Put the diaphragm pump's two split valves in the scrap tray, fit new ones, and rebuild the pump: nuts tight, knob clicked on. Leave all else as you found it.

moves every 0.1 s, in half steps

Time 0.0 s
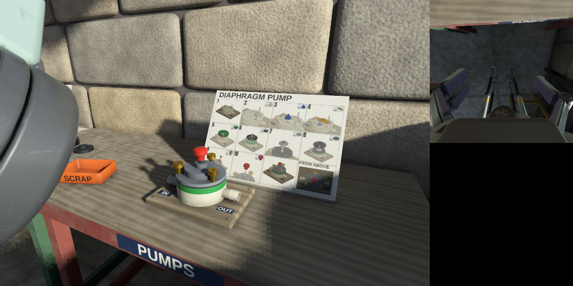C518 R423532345500600500587500451120e469505275

R500500500500500500460
R513502510500514500460
R531504526500536500460e503504508
R555506546500564500460e500498513
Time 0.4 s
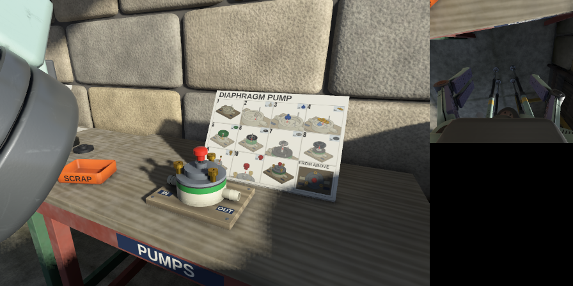C518 R427533349500600500578500437104e469505276

R573508562500586500460e503502523
R583508569500598500460e496490521
R585510571502600499464e499498531
R586510572500602497500e499498537
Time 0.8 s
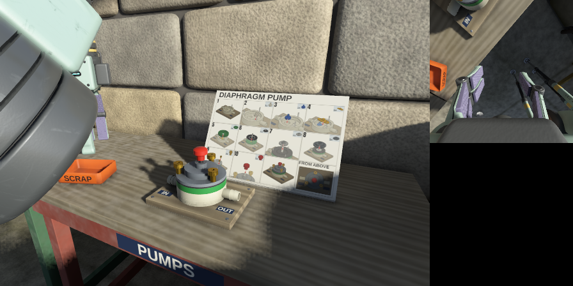C518 R444535363499600499520500402067e469504281

R587510574502604499500e505508547
R588510575502604499500e500502548
R588510575502604499500e502512557
R587510574500604497500e496504559
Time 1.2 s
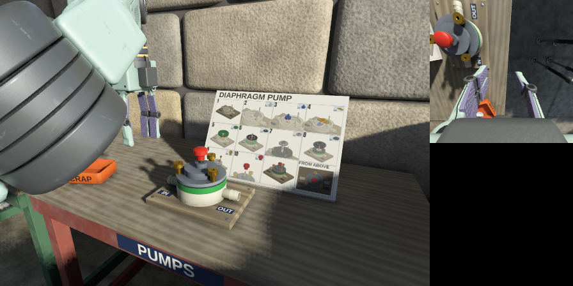C518 R462536378499600499449499414054e469506292

R587510574500606497500
R587510574502604496500
R588510575503604498500
R583512572503600498500
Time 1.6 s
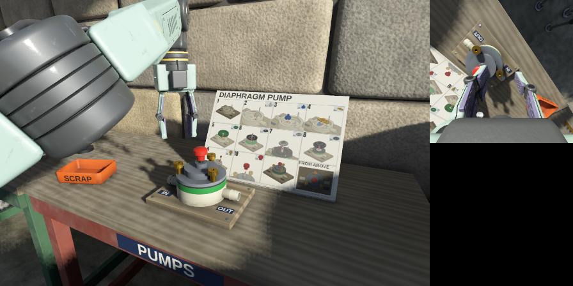C518 R480539393499600499404499472054e467505306

R574516564502594499500
R552520546500576497500
R532522528500556497500
R516516513502532496500
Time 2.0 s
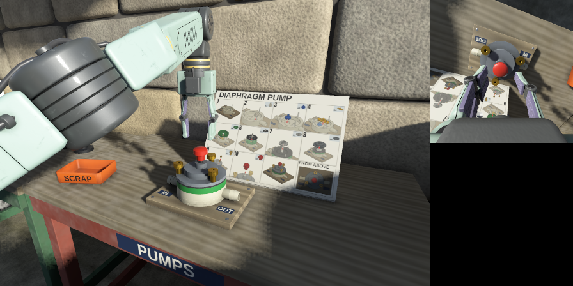C518 R490543401499600499402500520054e463508319

R507508505502514499500
hold
hold
R498504501
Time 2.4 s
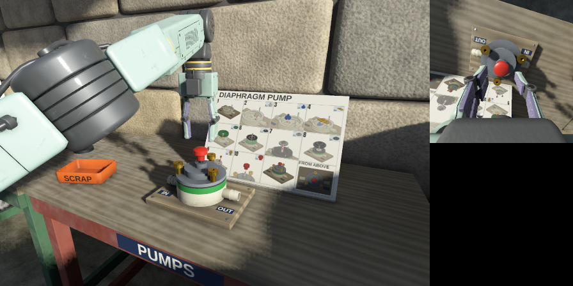C518 R490543401500600500403500523054e463508319

R497522500
R497540500
R499546498
R500538500
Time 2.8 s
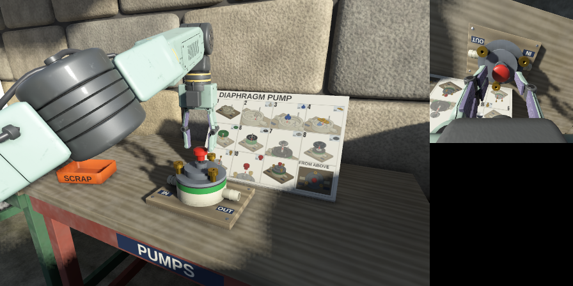C518 R490551401500600500403500523054e466511317

R500528500
R500520500
R500512500
hold
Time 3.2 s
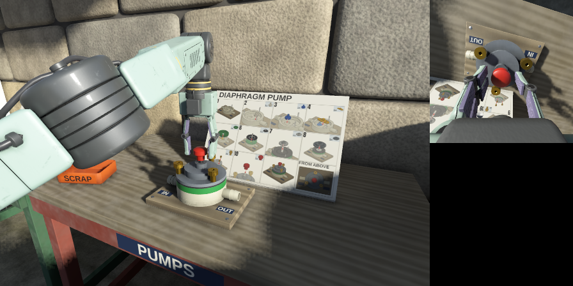C518 R490555401500600500403500523054e467512316

hold
hold
R500500500500500500470
hold
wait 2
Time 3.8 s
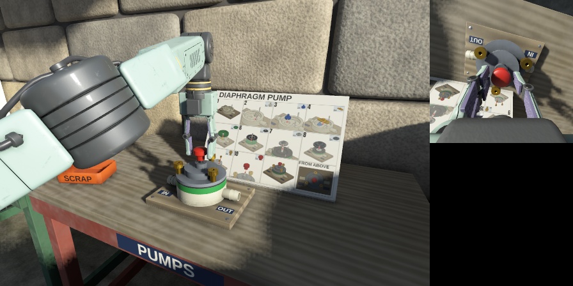C518 R490555401500600500403500523043e467512316

hold
hold
hold
hold
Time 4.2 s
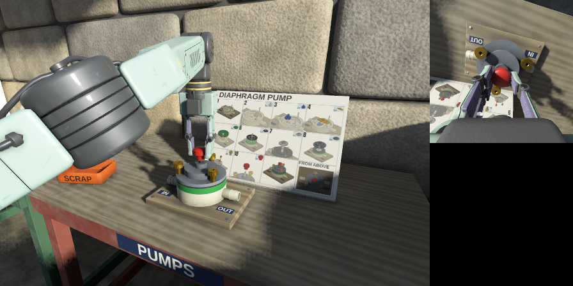C518 R490555401500600500403500523036e467512316

hold
hold
R498492501
R498482501
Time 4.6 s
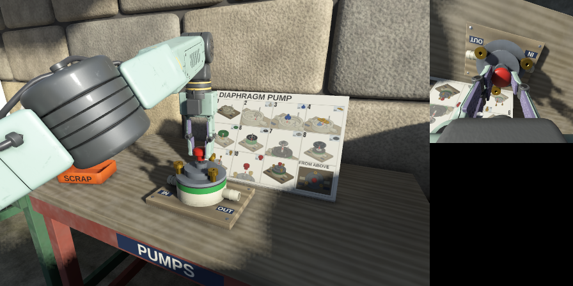C518 R490555401500600499403500523036e467512316

R497464500
R499454498
R508452497502510499500
R521454491500530500500
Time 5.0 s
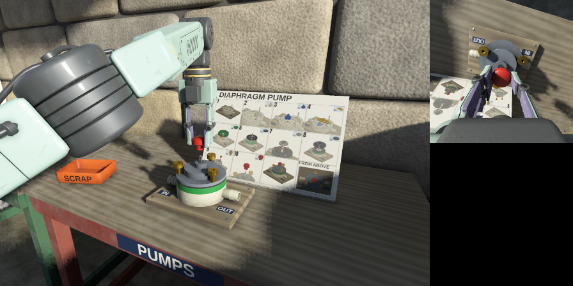C518 R490546401500600500403500526036e465509317

R541472480500546500500
R560500470500552500500
R574530464500556500500
R575554463500558500500
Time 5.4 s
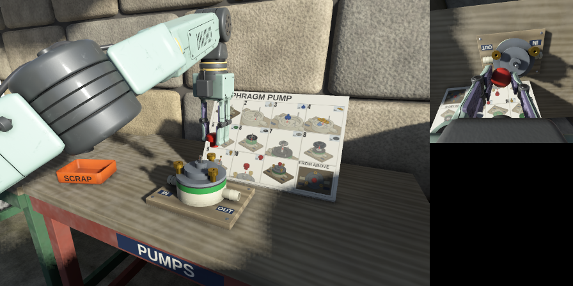C518 R501545395500600500418500558036e465509316

R572568465499560498500
R574574464499564498500
R572574465500564500500
R574576464502564499500
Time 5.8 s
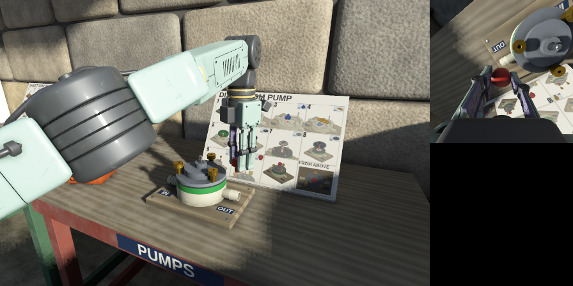C518 R516560388500600500452500588036e470516312

R568578466502564499500
R560580470500564500500
R544574478499558498500
R524564488499546498500
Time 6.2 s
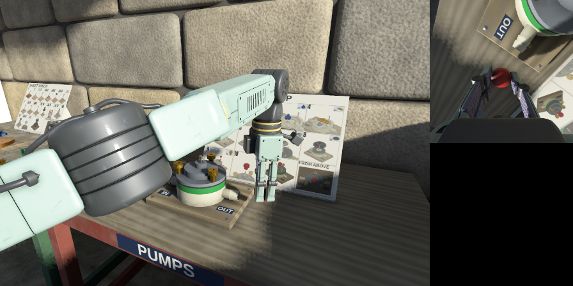C518 R528576381499600500495500600036e474524310

R512548496500530497500
R504530499
R502518499500504500500
R500512500
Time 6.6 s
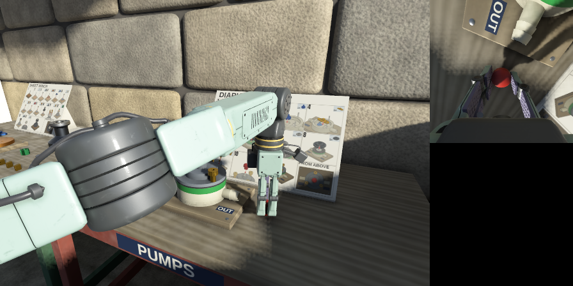C518 R530583381500600500509500600036e476526308

R500510500
hold
hold
R498500501500498500510
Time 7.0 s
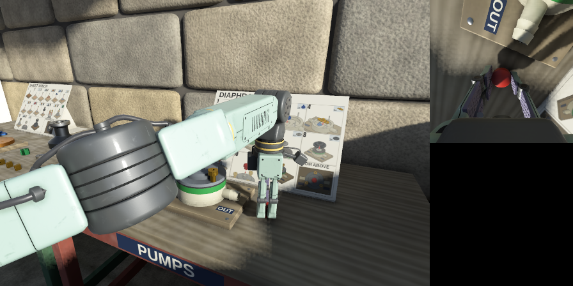C518 R530585381500600500509500600036e476527308

hold
R500500500
hold
R500498500
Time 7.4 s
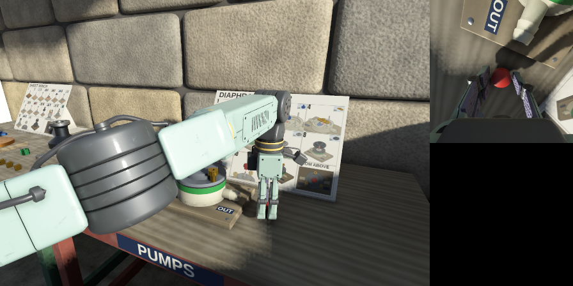C518 R530585381500600500508500600046e476527308

R500480500
R496456501500508500500
R481432505500538500500
R462424507500572500500
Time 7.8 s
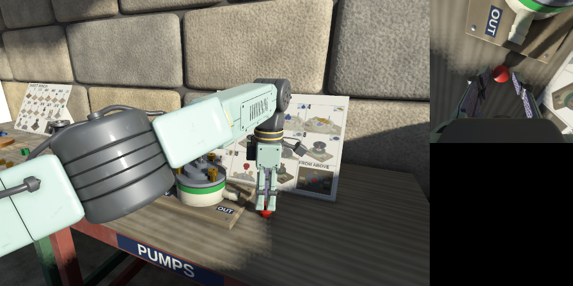C518 R528577381500600500519500598046e474523309

R439428513500592500500
R421438517500598500500e487456480
R409444521500598500500e494476479
R409448521501594502500e499486486
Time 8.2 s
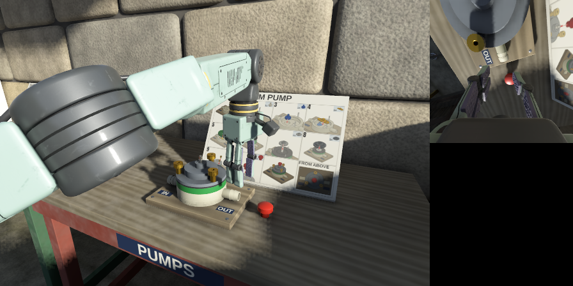C518 R513563385501600500576499565046e472514305

R420458518500588503500e491480492
R430470518501580502500
R447496520498562501500
R473510508500546503500
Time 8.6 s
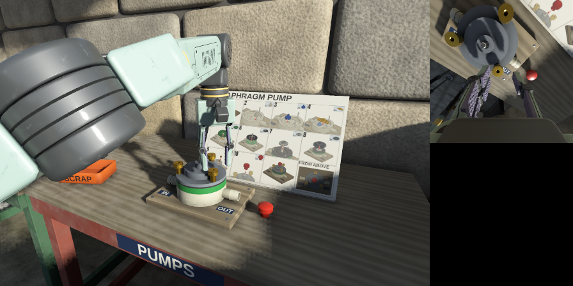C518 R499557388501600500599499515046e469509304

R491518502501526502500
R496518501
R498518501
R502516499
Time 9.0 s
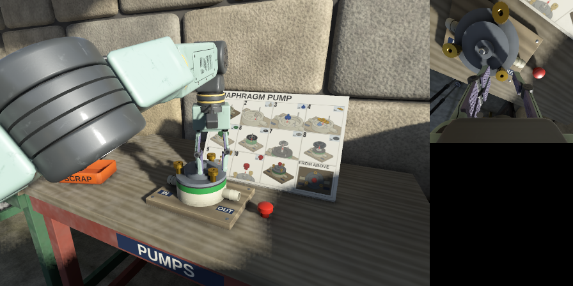C518 R498561388501600500600499503046e470510303

R502510499
R500504500
hold
hold
R500500500500496500466
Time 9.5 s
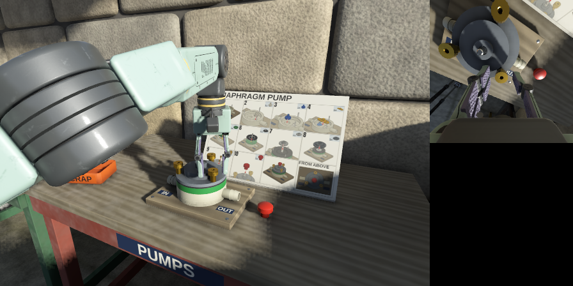C518 R498562388501600500600499504046e470510303

R500500500500492500500
R500500500500490500500
R500500500498490501500
R500500500498490501500
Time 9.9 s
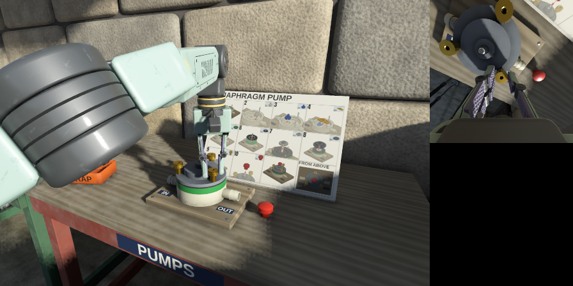C518 R498562388500600500600500510023e470511303

R500500500500482500500
R498500501500444500500
R498500501500404500500e520538499
R498498501501380502500
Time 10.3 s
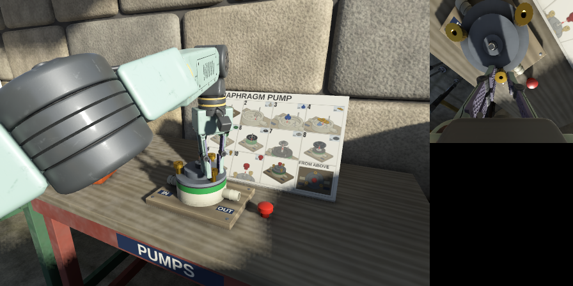C518 R498562388501600499589500545023e472514303

R500498500501374502500
R500498500501376502500
R499498498500376500500
R499498498500376500500
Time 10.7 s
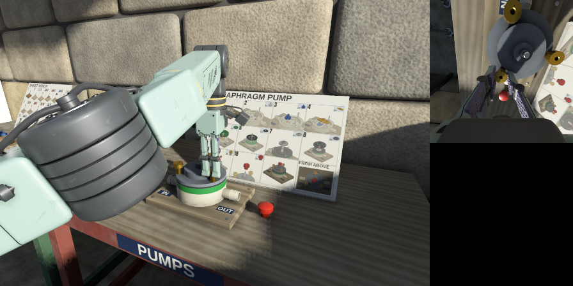C518 R498562388500600500520500598022e474519303

R499498498500378500500
R500498500500374500500
R500498500500378500500
R500498500500376500500
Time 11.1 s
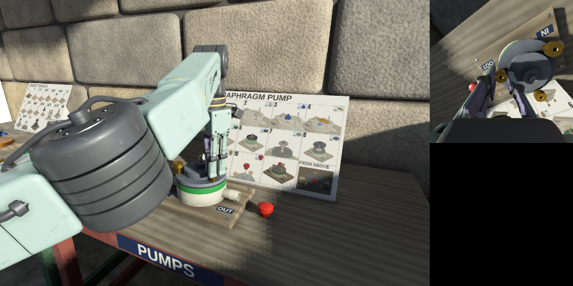C518 R498562388500600500437500578022e475522304

R502498499500376500500
R502498499500374500500
R502498499500376500500
R502498499500376500500
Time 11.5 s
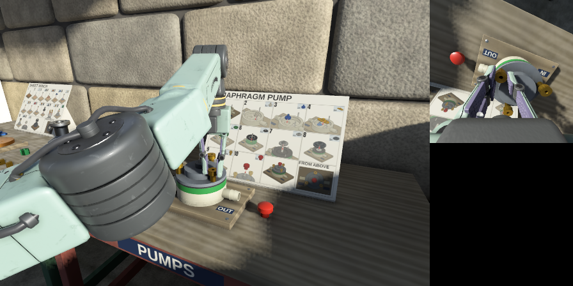C518 R498562388500600500400500501022e476525304

R502498499500376500500
R503498500500376500500
R501498502500376500500e498500501
R501498502500378500500
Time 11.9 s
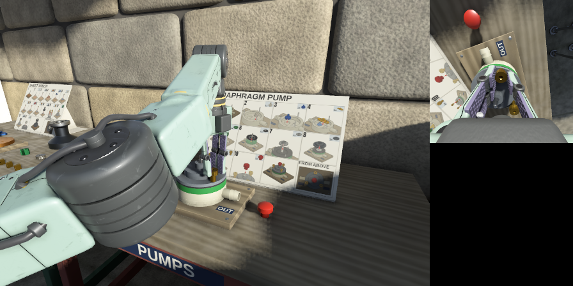C518 R498562388500600500436500423022e477527304

R501498502500376500500
R501498502500376500500e496488498
R501498502500374500500
R501498502500376500500
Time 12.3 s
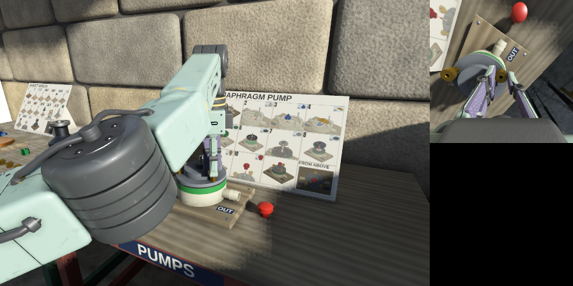C518 R498562388500600500520500402022e476526304

R501498502500378500500
R501498502500374500500
R500498503500382500500
R500498503500426500500
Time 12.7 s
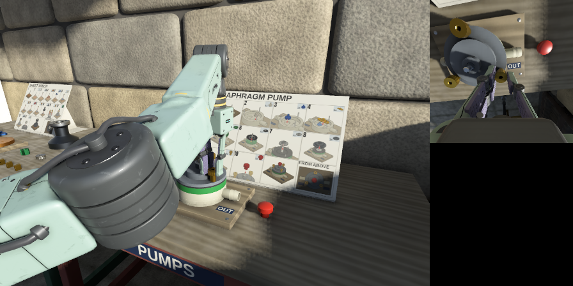C518 R498562388500600500588500452022e477528305

R498498501500470500500
hold
hold
R498498501500504500510
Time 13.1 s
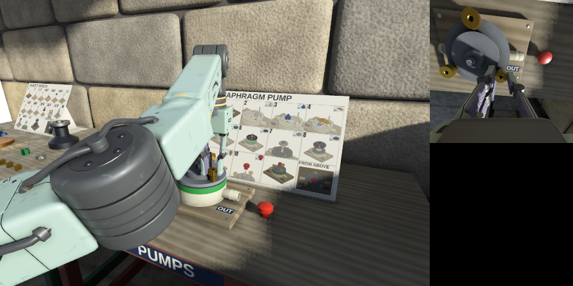C518 R498562388500600500593500464022e477528305

R498498501500516500500
R498498501500556500500
R500500500500598500500
R502500499500620500500
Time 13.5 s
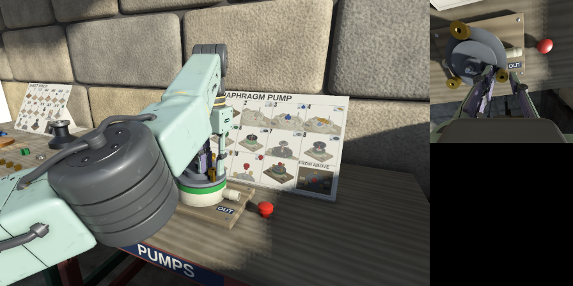C518 R498561388500600500574500433033e477527305

R502500499500626500500
R500500500500626500500
R500500500500626500500
R500502500500626500500
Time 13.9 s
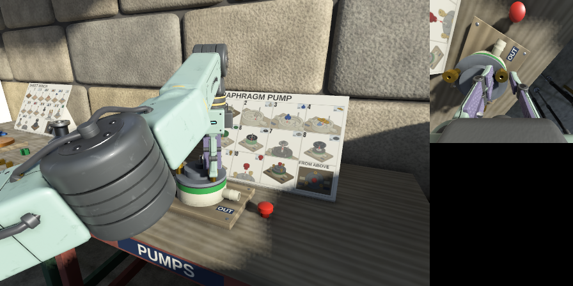C518 R498562388500600500494500400032e476525304

R500500500500628500500
R500500500500628500500
R500500500500626500500
R502500499500624500500
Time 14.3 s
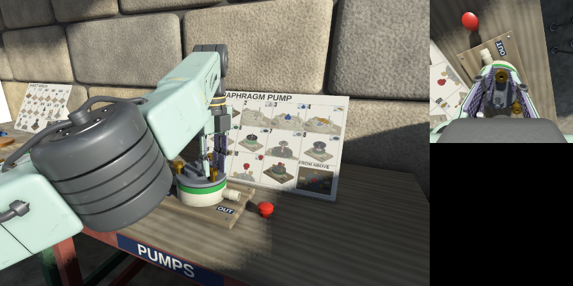C518 R498562388500600500418500443032e475522304

R502500499500626500500e492476493
R500500500500626500500
R498498501500626500500
R500500500500626500500
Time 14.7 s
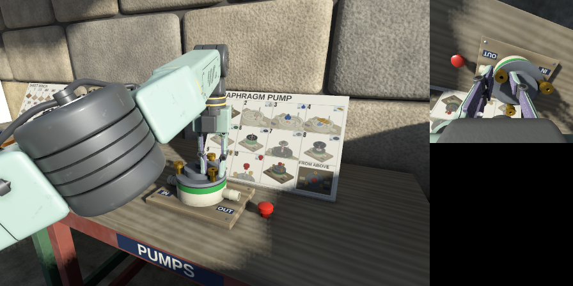C518 R498562388500600500404500528032e474517303

R500500500502628499500
R500500500500626500500e495490497
R500500500500626500500e500500500
R500500500500624500500
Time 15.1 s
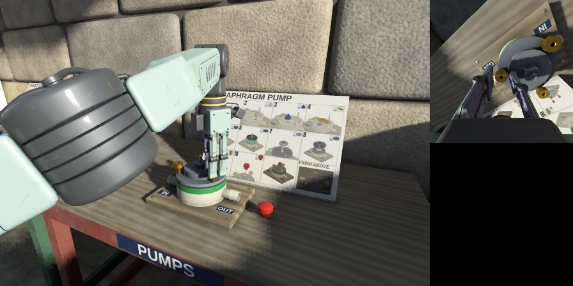C518 R498562388500600500464500593032e473515303

R500500500500624500500e502504499
R500498500500624500500
R500502500500628500500e498496501
R500500500500628500500e501502502
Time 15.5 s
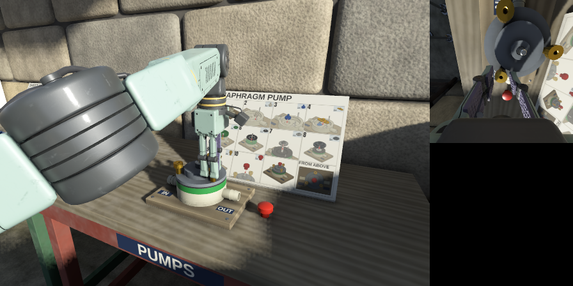C518 R498562388500600500551500586032e472514303

R500500500500624500500
R500500500500624500500
R500498500500618500500
R500500500500578500500
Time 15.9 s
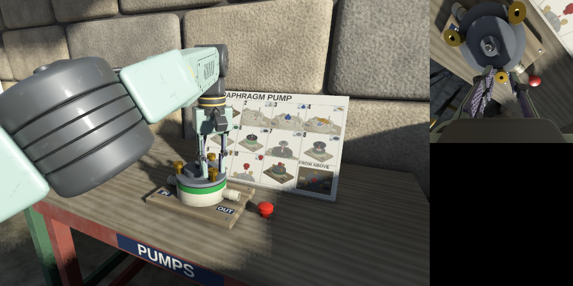C518 R498562388500600500599500517033e471512303

R500500500
hold
hold
R500500500500496500484
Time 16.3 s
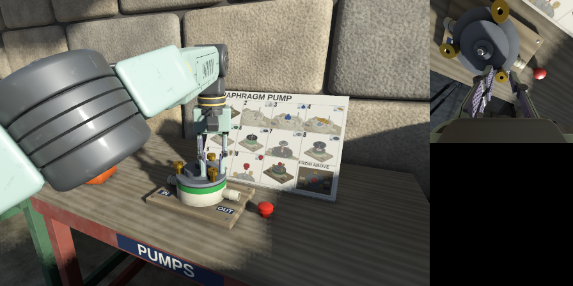C518 R498562388500600500600500503033e471511303

R500500500500492500500
R500500500500490500500
R500500500500482500500
R500500500500444500500e510518500
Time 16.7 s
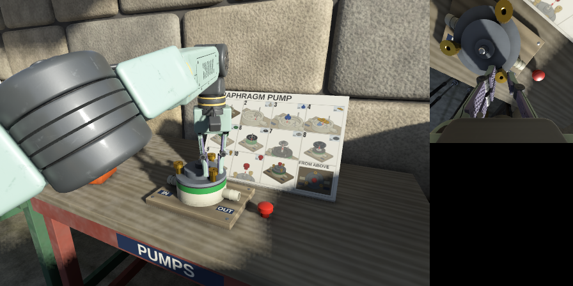C518 R498562388500600500599500511023e471512303

R500500500500402500500
R500500500500380500500
R500500500500376500500
R500500500500374500500
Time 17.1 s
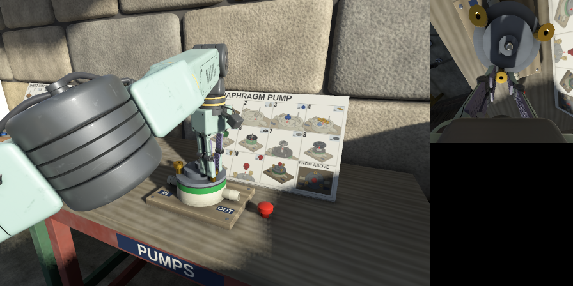C518 R498562388500600500563500578023e473517303

R500500500500376500500
R500500500500374500500
R500500500500374500500
R500500500500374500500
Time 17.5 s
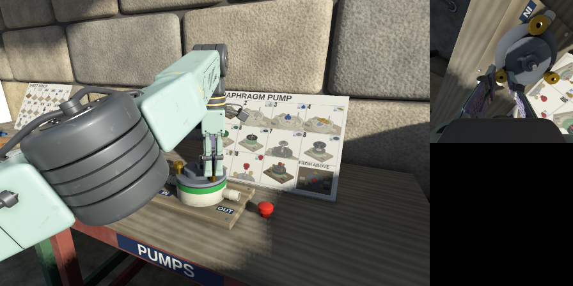C518 R498561388500600500479500598023e475520303

R501500502500376500500
R501500502500376500500
R501500502500372500500
R501500502500374500500
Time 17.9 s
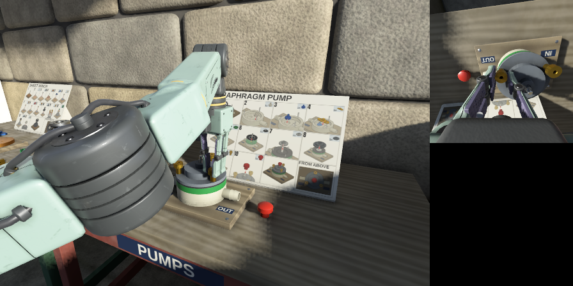C518 R498561388500600500410500545023e476523304

R501500502500376500500
R501500502500376500500
R501500502500376500500
R501500502500374500500
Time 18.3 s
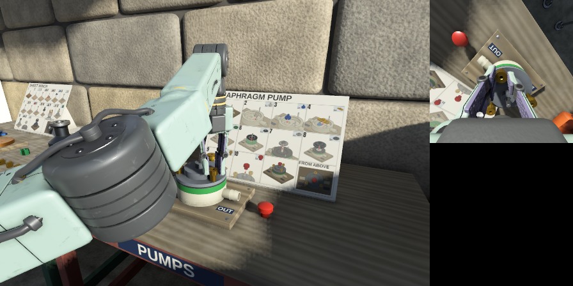C518 R498561388500600500409500458023e476526305

R501500502500376500500e497492500
R498500501500372500500
R498500501500372500500
R498500501501374502500
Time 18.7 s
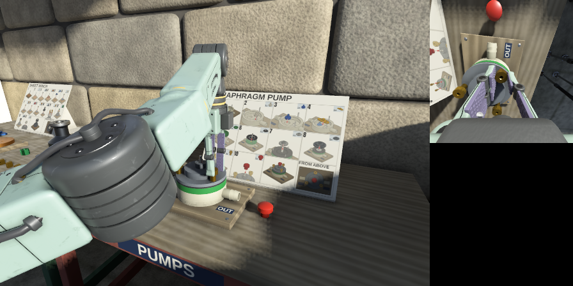C518 R498561388500600500475500403023e476526304

R500500500501374502500e500500497
R500500500500374500500e498488497
R500500500500376500500
R500500500500374500500
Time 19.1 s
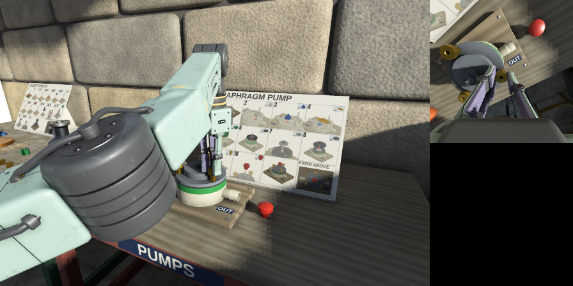C518 R498561388500600500560500420023e476525304

R500500500500382500500
R500500500500424500500
R500500500500468500500
hold
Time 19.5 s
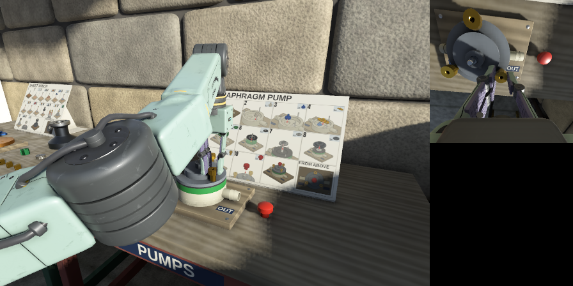C518 R498561388500600500593500464023e477527305

hold
R500500500500504500510
R500500500500516500500
R500500500500556500500
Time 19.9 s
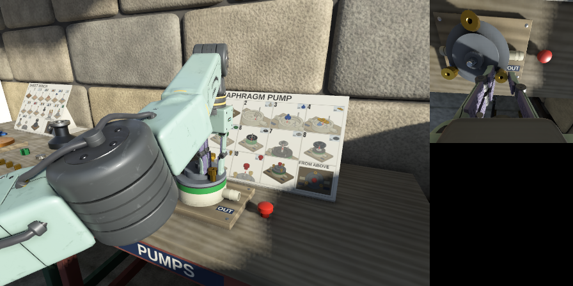C518 R498561388500600500590500456031e477527305

R500500500500598500500
R500500500500620500500
R500500500500626500500
R500500500500626500500
